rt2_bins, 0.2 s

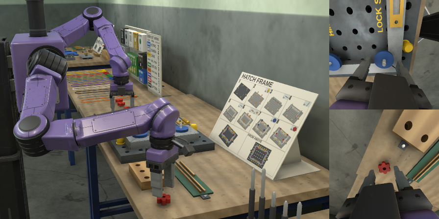R 341 -586 871, 0 -1 -100, 73 68 0, 55. L 367 93 906, 0 0 -100, -98 21 0, 72. Base. Camera 50 -1551 1384, 28 92 -27, 95 -30 -1

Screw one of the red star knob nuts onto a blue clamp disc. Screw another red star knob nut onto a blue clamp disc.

0 128 128 128 128 128 128 106 132 155 131 128 128 156 58 128 128 128
